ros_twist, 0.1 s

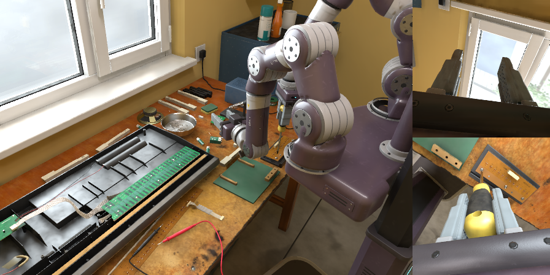R 331 -47 953, 0 1 -100, 88 -48 -1, 32. L 491 96 933, 98 -21 -6, 21 98 0, 50. Base. Camera -272 793 1553, 63 -52 -57, -62 -79 4

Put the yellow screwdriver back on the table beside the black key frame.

right_twist: {linear: {x: 0.047, y: -0.009, z: 0.012}, angular: {x: -0.02, y: -0.08, z: 1.57}}
right_gripper: {position: 0.000}
left_twist: {linear: {x: 0.000, y: 0.000, z: 0.000}, angular: {x: 0.00, y: 0.00, z: 0.00}}
left_gripper: {position: 0.050}
cmd_vel: {linear: {x: 0.000, y: 0.000}, angular: {z: 0.00}}
